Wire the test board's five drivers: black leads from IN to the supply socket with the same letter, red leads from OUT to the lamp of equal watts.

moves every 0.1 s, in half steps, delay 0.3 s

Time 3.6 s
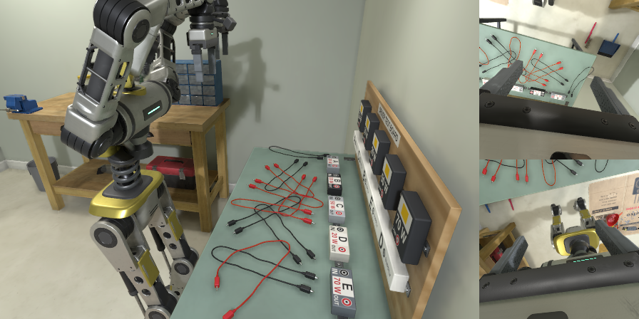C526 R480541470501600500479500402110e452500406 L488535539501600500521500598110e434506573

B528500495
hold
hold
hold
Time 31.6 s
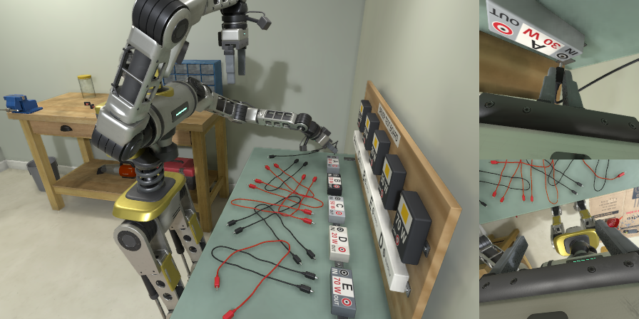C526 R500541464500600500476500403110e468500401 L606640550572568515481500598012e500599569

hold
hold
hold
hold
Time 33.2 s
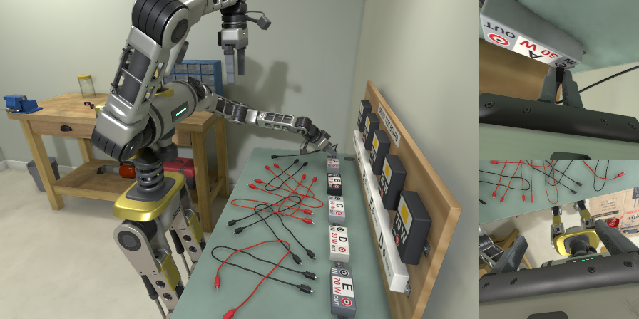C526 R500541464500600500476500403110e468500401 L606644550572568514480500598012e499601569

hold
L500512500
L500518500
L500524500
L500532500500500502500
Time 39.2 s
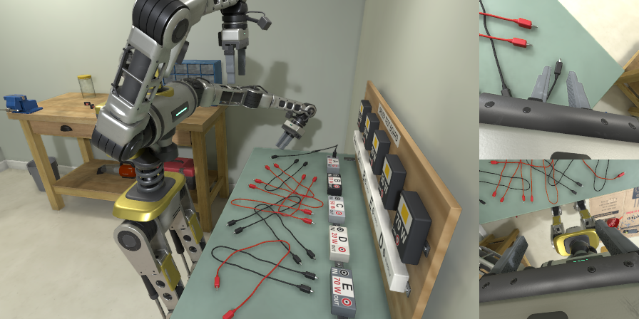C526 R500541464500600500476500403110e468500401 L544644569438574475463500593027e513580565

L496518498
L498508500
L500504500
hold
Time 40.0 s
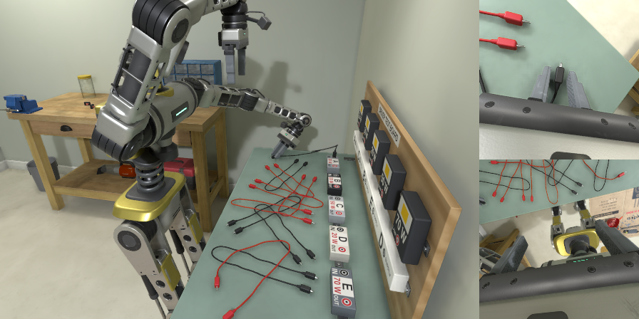C526 R500541464500600500476500403110e468500401 L540653567437574477465500594027e509584568

hold
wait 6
L502476498500490500500
L504454498500480500500
L506446497500472500500
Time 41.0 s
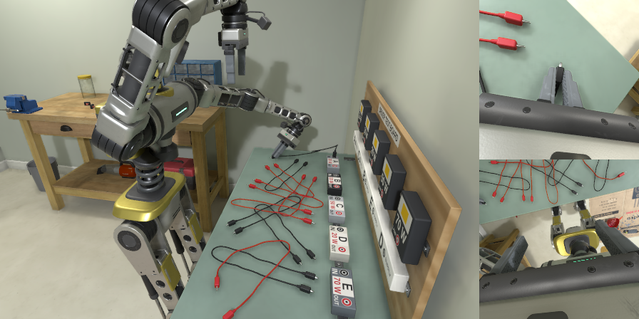C526 R500541464500600500476500403110e468500401 L540653567437574477465500594012e509584568

L507448493498466500500
L511452493500464500500
L515454492500464500500
L517454490498464500500
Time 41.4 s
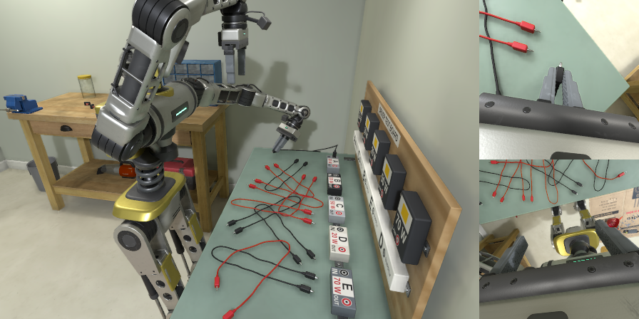C526 R500541464500600500476500403110e468500401 L541644567442575467450500587012e506580573

L521456488498464500500
L523460488500462500500
L525460485500462500500
L526462483500464500500
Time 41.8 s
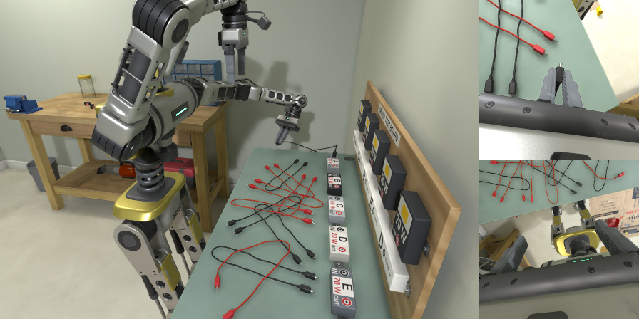C526 R500541464500600500476500403110e468500401 L545634565453574452428500570012e502576578

L530464483500464500500
L532466483500464500500
L534468482498464500500
L534470480498464500500
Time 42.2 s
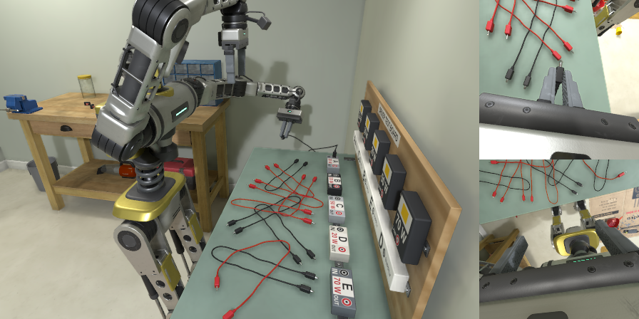C526 R500541464500600500476500403110e468500401 L550625561469574441412500547012e498573582

L536472480500464500500
L538474480500462500500
L540478478500462500500
L540480478500464500500
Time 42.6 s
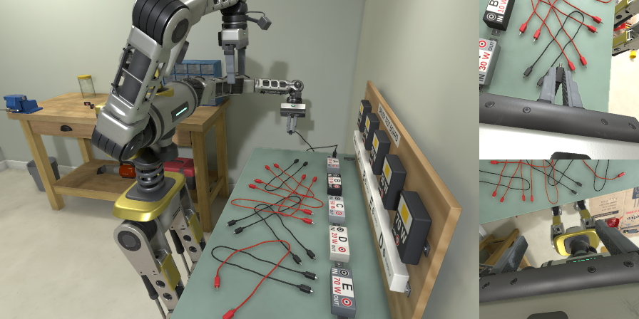C526 R500541464500600500476500403110e468500401 L558618557486574434402500521012e495571584

L540482478500464500500
L542488478500464500500
L544492477500464498500
L544498477500462498500
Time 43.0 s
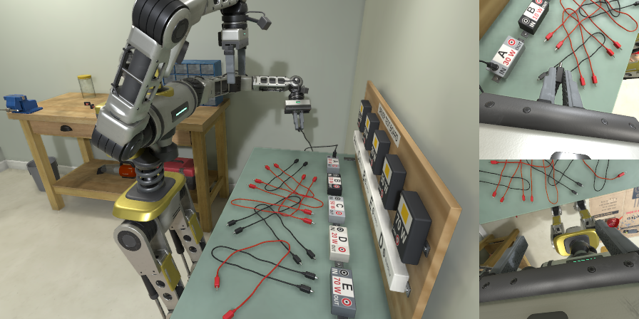C526 R500541464500600500476500403110e468500401 L568613551507574433401500490012e492569586

L544502477500462500500
L542506478500464500500
L544508477500464500500e508496497
L542512478500464500500e508498495
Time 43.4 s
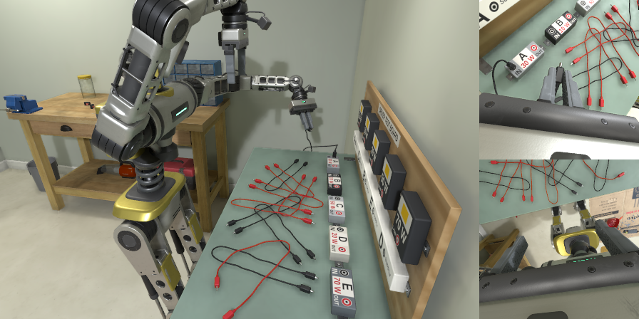C526 R500541464500600500476500403110e468500401 L576612547523574437406500465012e491568586

L542512478500464498500e512500495
L542514480500462498500
L544512481500462500500
L544512481500464500500
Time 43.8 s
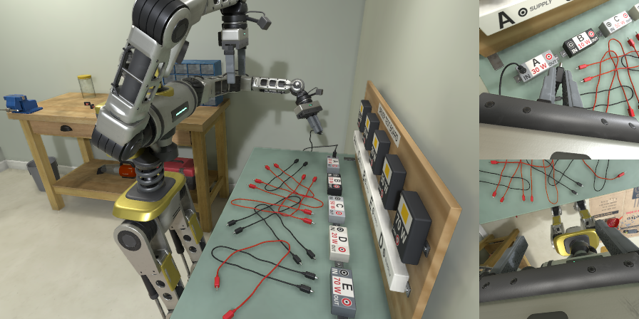C526 R500541464500600500476500403110e468500401 L585614542539574445419500441012e493568585

L544512481500464500500
L545514483500462500500
L545512485500462500500
L545510485500462498500
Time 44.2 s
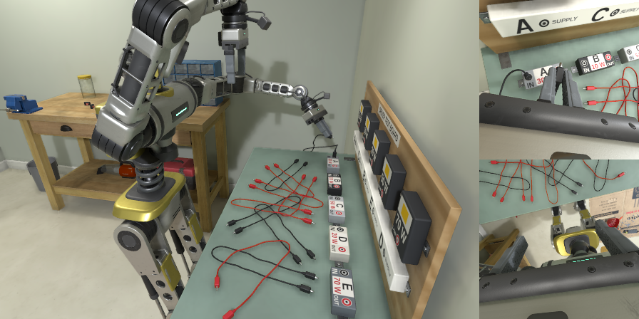C526 R500541464500600500476500403110e468500401 L595617538553574459438500421012e497569583

L545512487500464500500
L545510489498468500500
L537508492500476500500
L522504496500488500500
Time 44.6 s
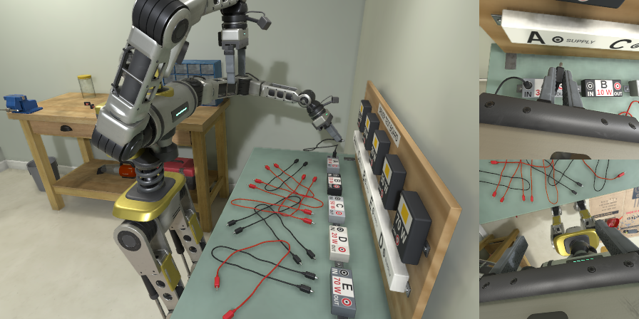C526 R500541464500600500476500403110e468500401 L605620534563573475462501407012e504570577

L506500499500496500500
hold
hold
L508502499500500498500
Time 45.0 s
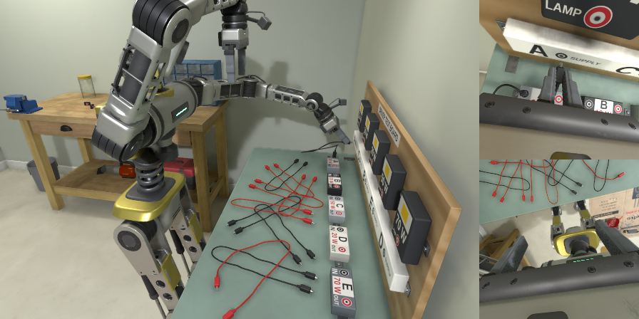C526 R500541464500600500476500403110e468500401 L612621532566574484476500403012e510571571

L514502497
L512502497
L510500497
L510500497
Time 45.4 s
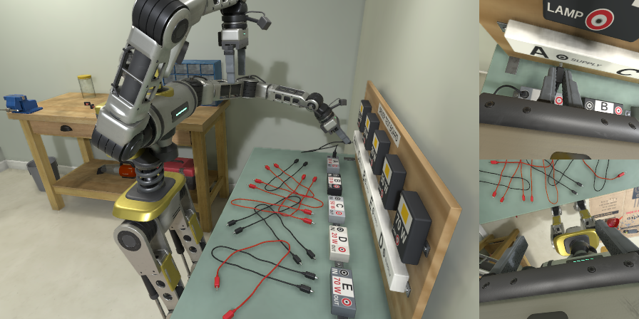C526 R500541464500600500476500403110e468500401 L613621533566573484476500403012e511571571

L512500497
L518500496
L525500493
L527500493
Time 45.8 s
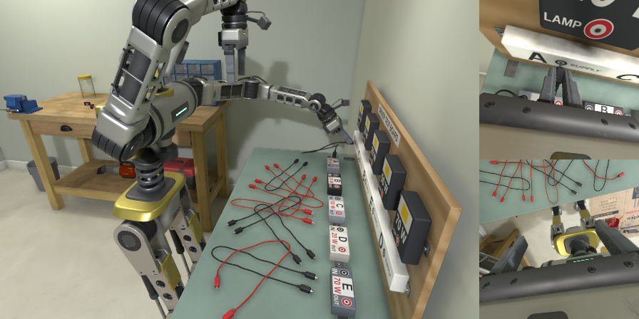C526 R500541464500600500476500403110e468500401 L615622532566573484476500403012e513572568

L525500493
L527502493
L526502495
L512502497
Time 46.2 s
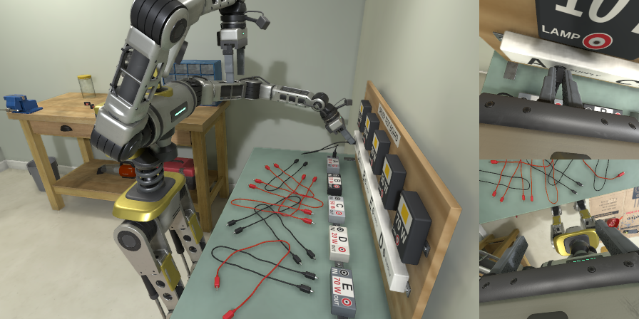C526 R499541464501600500476501403110e468500401 L617621531565574484476500403012e515572565

L498502500
L496502500
hold
hold
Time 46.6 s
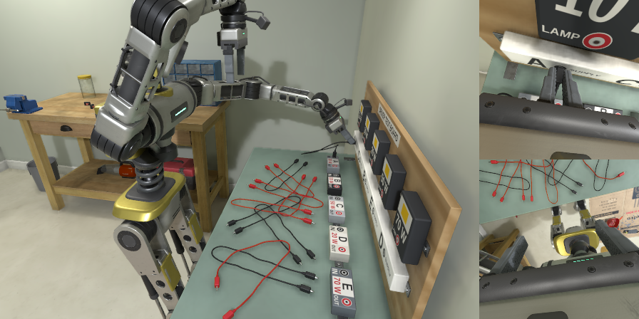C526 R500541464501600500476500403110e468500401 L617621531566574484476500403012e514572566

hold
L502500498500500500504
L506500497500500500512e507494493
hold
L500496500
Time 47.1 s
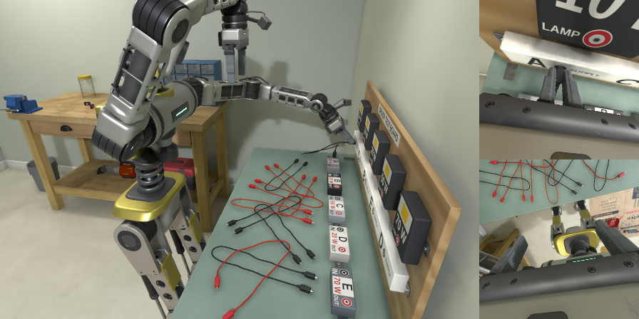C526 R500541464500600500476500403110e468500401 L617621531567573484476500403012e514572567

L477480506
L453460511500502502500
L441452510501514506500
L438452506503528510503
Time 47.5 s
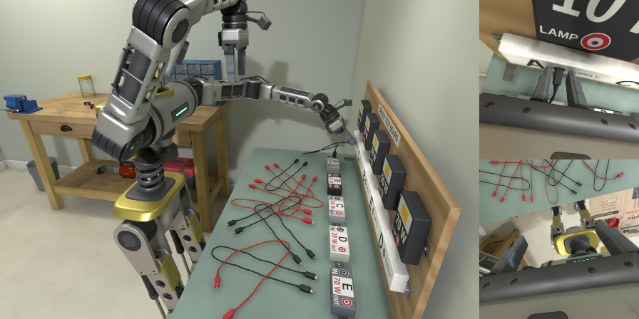C526 R500541464500600500476500403110e468500401 L617621531567573484476500403024e514571567

L436456503503534512500
L432462499505534512500
L429468493505534512500
L427474491505534512500
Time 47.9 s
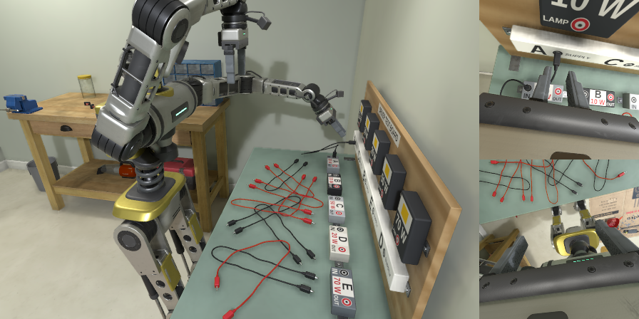C526 R500541464500600500476500403110e468500401 L605612533562575478467500406027e506567576

L425478492507534511500
L423482490509534511500
L423484490509534511500
L425488494507534509500
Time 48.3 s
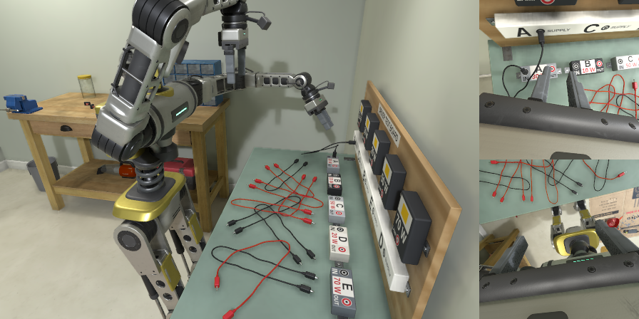C526 R500541464500600500476500403110e468500401 L590605532549581468444500417027e498565582

L430490503507532509500
L437492515509530509500
L460494524509524507500
L485498530504518504500
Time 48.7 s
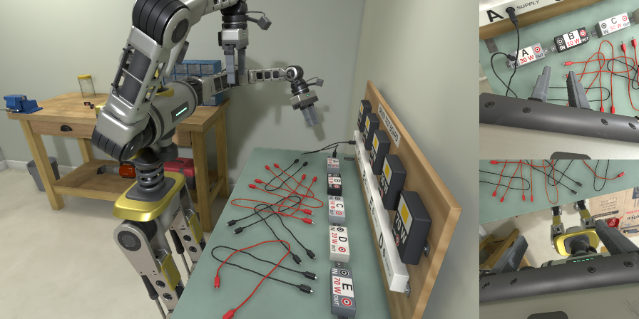C526 R500541464500600500476500403110e468500401 L573601531534586463425501433027e492563586

L498500522502510502500
hold
hold
hold
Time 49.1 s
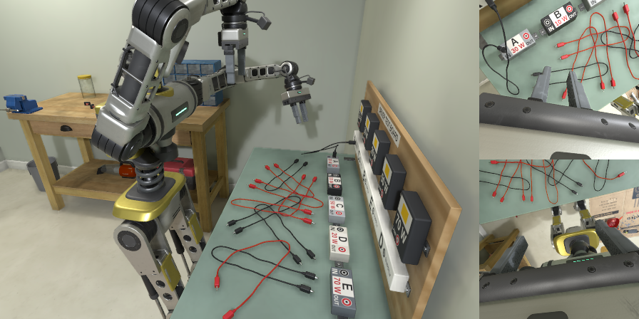C526 R500541464500600500476500403110e468500401 L564600536523590462414500449027e488563588

L500500500
R504502500500502500500
R508506497498508500500
R516510494498514498500e512508501
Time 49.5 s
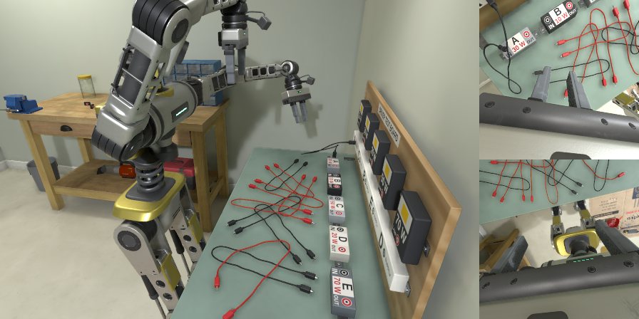C526 R500541464500600500476500403110e468500401 L564600536522590462414500449027e488563588

R521516494498518496500e518512498
R527520491496522496500e520514500
R531524491496528496500e522514502
R537528490495534494500e526518499
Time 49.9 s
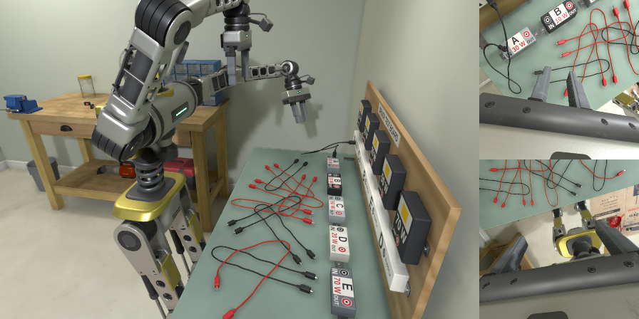C526 R503543463501600499469500405110e469501401 L564600537522590462414500449027e488563588

R541532488495538492500e528520501
R545538485493542493500e530524501
R549542485493546491500e534528501
R551546485495550488500e536534500
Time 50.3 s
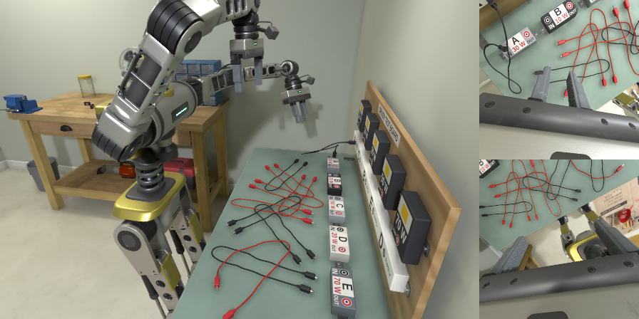C526 R510548461504600495448498415110e474504401 L564600536522590462414500449027e488563588

R553550485495552486500e536538500
R552554483494554484500e538540502
R553558485494558483500e538542502
R553564485496560480500e539546504
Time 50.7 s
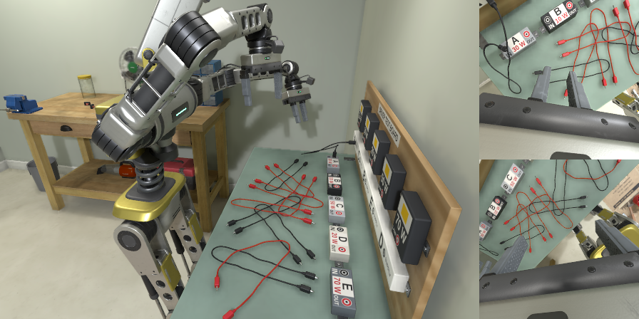C526 R521558458508599488421499439110e481511401 L564600536522590462414500449027e488563588

R551566485498560478500e536550502
R549568487500562476500e534554502
R547568489501562474500e535558508
R545570491501562474500e531560507
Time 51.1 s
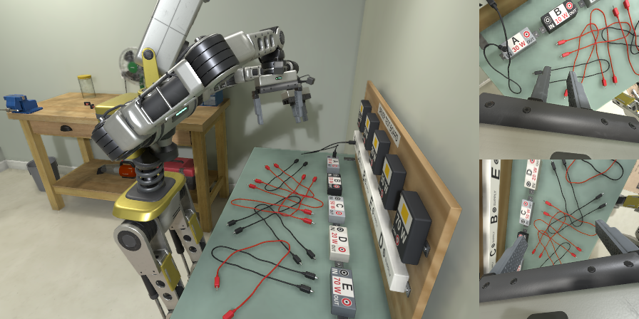C526 R533571454514597480403510479110e490520402 L564600536522590462414500449027e488563588

R541572492503562472500e529562507
R538574494505562469500e525564506
R534574497509560467500e523566508
R530572499510558465500e519566506
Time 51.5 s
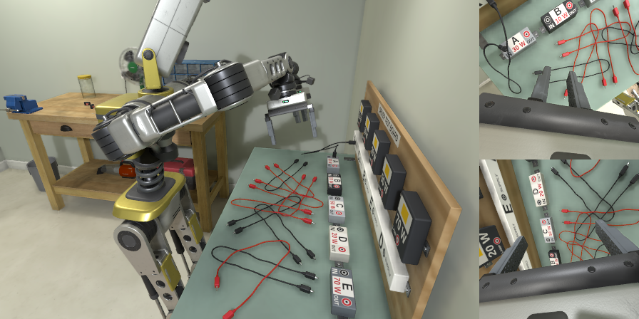C526 R543587452521594472407528525110e497533403 L564600537522590462414500449027e488563588

R524570502510558465500e515564511
R521568506512556465500e511564511
R517566508514552464500e509566513
R515562509517550466500e505564510
